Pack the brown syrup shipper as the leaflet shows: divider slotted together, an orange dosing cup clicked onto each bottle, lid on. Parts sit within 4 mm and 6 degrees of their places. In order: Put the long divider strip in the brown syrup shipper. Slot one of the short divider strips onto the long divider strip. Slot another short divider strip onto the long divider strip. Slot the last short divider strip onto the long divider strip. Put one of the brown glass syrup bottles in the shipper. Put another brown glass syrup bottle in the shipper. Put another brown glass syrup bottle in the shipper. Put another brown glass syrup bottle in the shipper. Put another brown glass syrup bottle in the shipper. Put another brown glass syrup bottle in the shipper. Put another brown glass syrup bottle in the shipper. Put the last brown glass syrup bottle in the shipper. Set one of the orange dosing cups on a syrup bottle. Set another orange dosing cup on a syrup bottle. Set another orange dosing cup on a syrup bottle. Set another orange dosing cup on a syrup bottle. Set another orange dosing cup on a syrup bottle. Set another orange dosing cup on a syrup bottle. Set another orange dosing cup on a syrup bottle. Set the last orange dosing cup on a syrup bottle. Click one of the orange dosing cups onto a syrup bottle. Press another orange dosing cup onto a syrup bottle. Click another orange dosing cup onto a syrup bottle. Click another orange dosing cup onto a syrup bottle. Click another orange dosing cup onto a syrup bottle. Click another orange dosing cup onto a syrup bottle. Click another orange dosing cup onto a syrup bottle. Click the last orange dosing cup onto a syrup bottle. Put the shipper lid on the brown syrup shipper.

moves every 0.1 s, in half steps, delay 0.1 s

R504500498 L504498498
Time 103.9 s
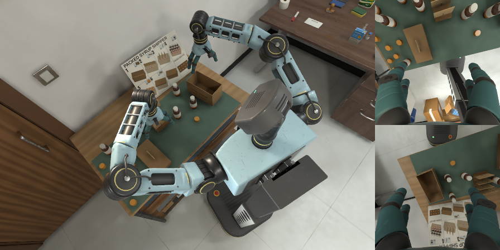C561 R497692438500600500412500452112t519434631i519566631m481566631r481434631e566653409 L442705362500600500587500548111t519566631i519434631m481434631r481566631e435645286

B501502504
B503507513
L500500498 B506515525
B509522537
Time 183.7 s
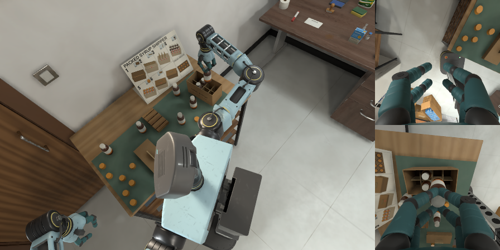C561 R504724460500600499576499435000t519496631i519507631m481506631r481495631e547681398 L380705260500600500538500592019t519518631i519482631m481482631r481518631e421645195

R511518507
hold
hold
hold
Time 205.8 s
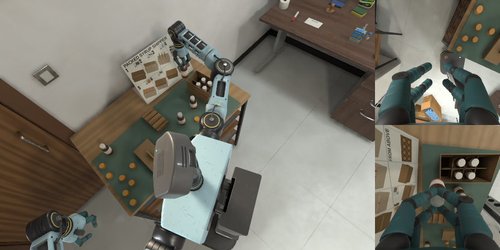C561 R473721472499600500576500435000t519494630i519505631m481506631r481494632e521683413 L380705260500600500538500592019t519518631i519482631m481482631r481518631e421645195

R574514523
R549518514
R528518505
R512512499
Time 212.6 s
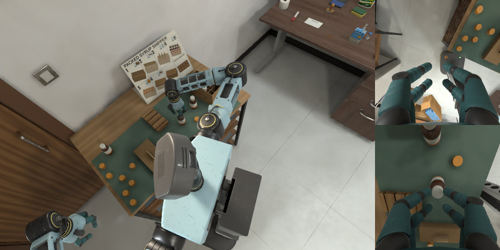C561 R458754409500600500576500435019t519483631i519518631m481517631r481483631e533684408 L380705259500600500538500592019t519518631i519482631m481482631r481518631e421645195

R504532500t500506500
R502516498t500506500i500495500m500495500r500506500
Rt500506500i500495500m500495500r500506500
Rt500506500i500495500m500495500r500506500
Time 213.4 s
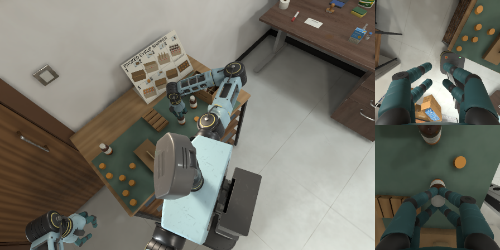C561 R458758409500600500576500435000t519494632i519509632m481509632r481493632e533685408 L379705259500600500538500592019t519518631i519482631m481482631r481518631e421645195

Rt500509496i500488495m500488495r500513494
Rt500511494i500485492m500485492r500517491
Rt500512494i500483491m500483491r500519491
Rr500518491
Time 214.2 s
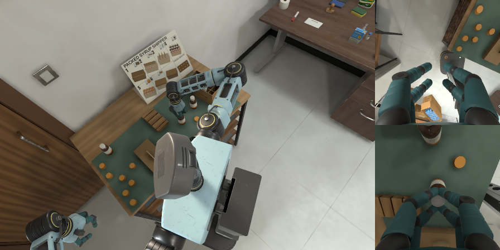C561 R458756409500600500576500435000t519496631i519507631m481507631r481495631e533684408 L379705260500600500538500592019t519518631i519482631m481482631r481518631e421645195

R511396526e517502490
R519392545e517500490
R525400563e511500493
R530416584
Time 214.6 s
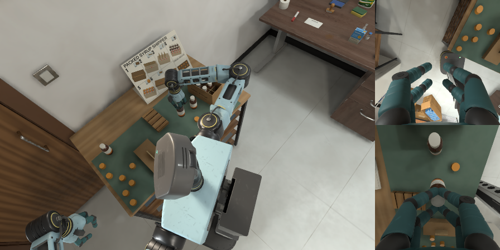C561 R460739415499600500576501435000t519496631i519507631m481507631r481495631e536684406 L380705259500600500538500592019t519518631i519482631m481482631r481518631e421646195

R535434597
R537450607
R539462611
R541472614
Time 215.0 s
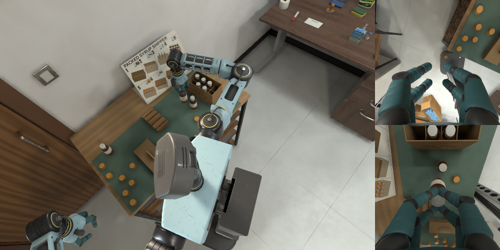C561 R466727432499600499576500435000t519496631i519507631m481507631r481495631e538684406 L379705260500600500538500592019t519518631i519482631m481482631r481518631e421646195

R543480614
R543484614
R541488612
R536496599
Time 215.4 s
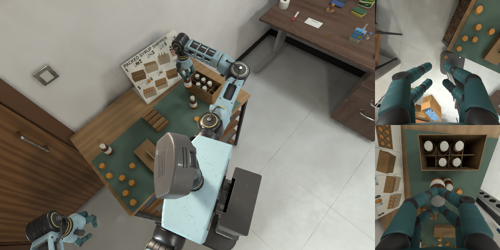C561 R474724453499600499576499435000t519496631i519507631m481507631r481495631e534683407 L380705260500600500538500592019t519518631i519482631m481482631r481518631e421646195

R531502580
R522510555
R514512532
R508510515
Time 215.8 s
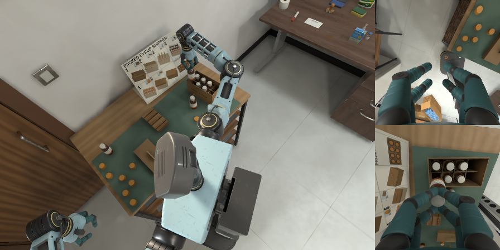C561 R479725467500600499576500435000t519496631i519507631m481507631r481495631e528684410 L380705260500600500538500592019t519518631i519482631m481482631r481518631e421646195

hold
R502498498
hold
hold
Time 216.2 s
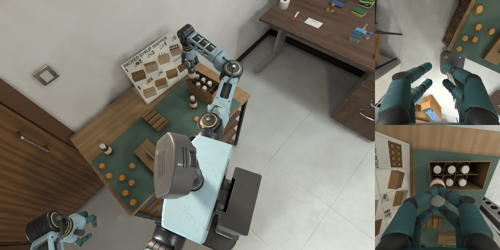C561 R479726469500600500576500435000t519496631i519507631m481507631r481495631e528684411 L380705260500600500538500592019t519518631i519482631m481482631r481518631e421646195

hold
hold
R501496494
hold
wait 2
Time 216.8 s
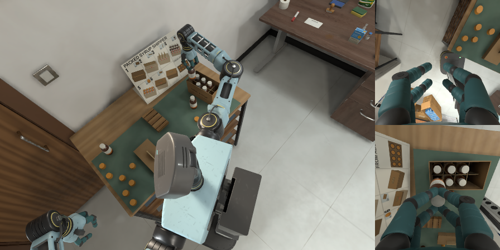C561 R479726468500600500576500435000t519496631i519507631m481507631r481495631e528684410 L380705260500600500538500592019t519518631i519482631m481482631r481518631e421646195

R500514498
R498532498
R496546498
R494546497
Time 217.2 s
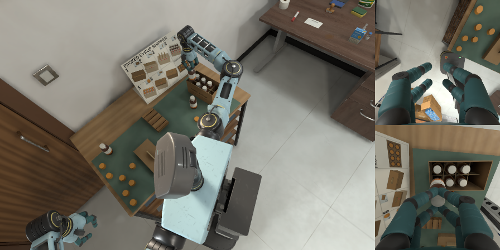C561 R479730468500600500576500435000t519496631i519507631m481507631r481495631e528684410 L380705260500600500538500592019t519518631i519482631m481482631r481518631e421646195

R497544496
R498542496
R502544496500500502500
R504548498500500504500
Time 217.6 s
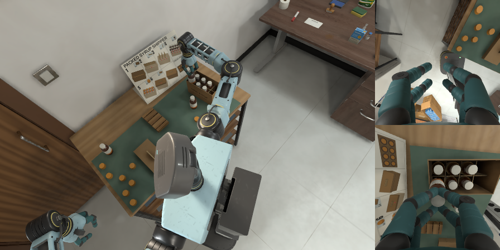C561 R478738468500600500576500435000t519496631i519507631m481507631r481495631e528685410 L380705260500600500538500592019t519518631i519482631m481482631r481518631e421646195

R508556499499500506500
R510560499499500506500
R508558497
R504552497
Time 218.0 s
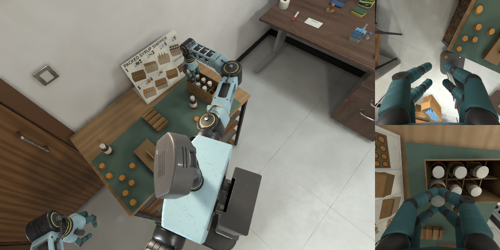C561 R479748469498600499576501435000t519496631i519507631m481507631r481495631e529685410 L380705260500600500538500592019t519518631i519482631m481482631r481518631e421646195

R500540496
R500528496
R502514498
hold
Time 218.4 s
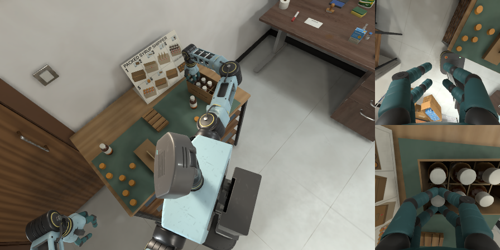C561 R479757468497600499576501435000t519496631i519507631m481507631r481495631e528686411 L379705260500600500538500592019t519518631i519482631m481482631r481518631e421646195

hold
R502500498m500484492r500517491
R502500496t499506496i500489494m500489494r500511493
Rt499498499i500498498m500498498r500501498
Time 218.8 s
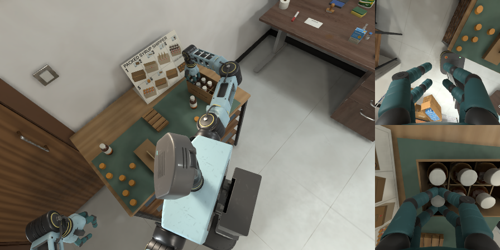C561 R479758469497600499576502435000t519496631i519507631m481507631r481495631e528686411 L380705259500600500538500592019t519518631i519482631m481482631r481518631e421646195

R505494495t499492500i500505500m500505500r500493500
R505486495i500506500m500506500r500493500
Rt500493501r500493500
Rt500495501r500495500
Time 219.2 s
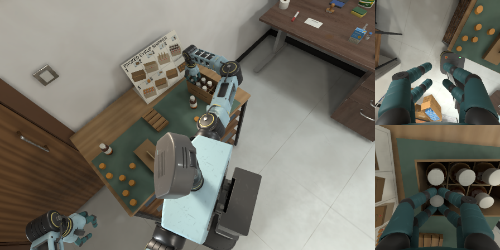C561 R480757468497600499576502435004t519490630i519510631m481510631r481490631e528685410 L380705260500600500538500592019t519518631i519482631m481482631r481518631e421646195

Rt500498500
Rt500501500r500499500
Rr500501500
R502494498t500499500i500501500m500501500r500500499
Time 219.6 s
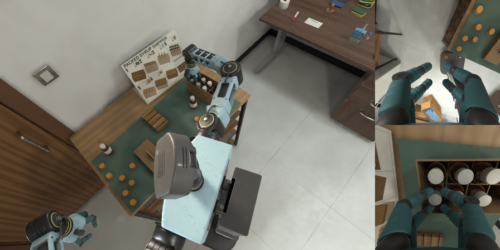C561 R480756468497600499576502435010t519487631i519513631m481513631r481486631e529685410 L380705260500600500538500592019t519518631i519482631m481482631r481518631e421646195

R500472496t500499500r500500499
R501450492500498498500t500495500i500505500m500505500r500495500
R500438468502486496500m500505500r500496500
R499440443503474494500
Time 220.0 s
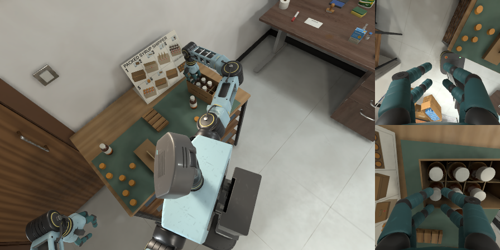C561 R479751467497600499577501436015t519484631i519515631m481515631r481484631e529685410 L380705260500600500538500592019t519518631i519482631m481482631r481518631e421646195

R497454423502464496500r500499500
R496470417500460498500
R496484415498458498500
R496490415498458498500
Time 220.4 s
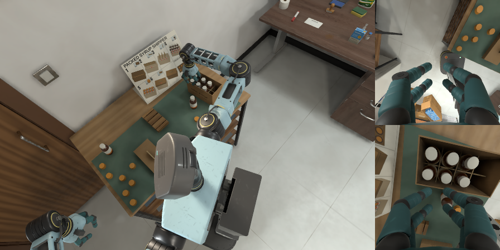C561 R479743453500600501590501457020t519482631i519518631m481518631r481482631e538681405 L380705259500600500538500592019t519518631i519482631m481482631r481518631e421646195

R496496417498458500500
R496502419498460500500e529496479
R497508427498464500500
R497512439498470500500
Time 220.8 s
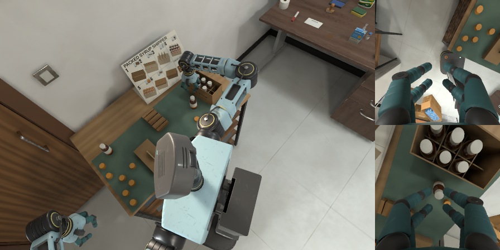C561 R478743440500600501597500478020t519482631i519518631m481518631r481482631e543679402 L380705260500600500538500592019t519518631i519482631m481482631r481518631e421646195

R499518456498480500500
R499520472498488500500
R502514486498494502500
hold
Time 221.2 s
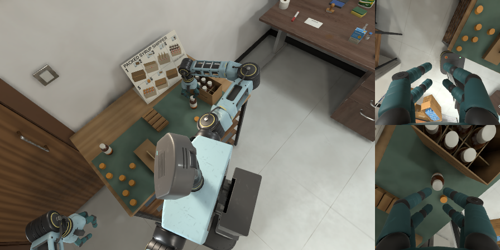C561 R477746433500600501600500490020t519482631i519518631m481518631r481482631e545679400 L379705260500600500538500592019t519518631i519482631m481482631r481518631e421646195

R502500498
hold
hold
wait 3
R502500500
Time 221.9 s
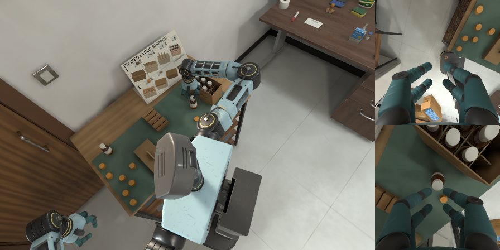C561 R477747433500600500600500490020t519482631i519518631m481518631r481482631e545679400 L379705260500600500538500592019t519518631i519482631m481482631r481518631e421646195

hold
hold
hold
R503516508500500498500
R502534516
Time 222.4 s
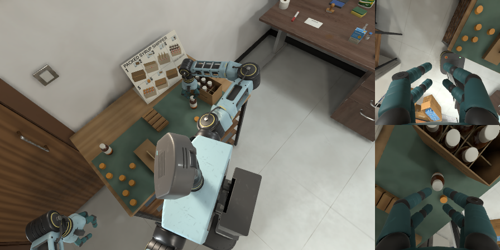C561 R477747433500600500600500490020t519482631i519518631m481518631r481482631e545679400 L380705260500600500538500592019t519518631i519482631m481482631r481518631e421646195

R504550519
R503552512t500505500i500496500m500495500r500504500
R503542504
R502530498t500505500i500496500
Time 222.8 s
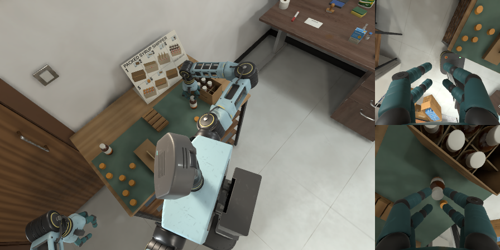C561 R477754436501600500600499490018t519483631i519517631m481517631r481483631e542679402 L379705260500600500538500592019t519518631i519482631m481482631r481518631e421646195

R502516496t500505500i500496500m500495500r500504500
Rt500505500i500496500m500495500r500504500
Rt500505500i500496500m500495500r500504500
Rt500505500i500496500m500495500r500504500
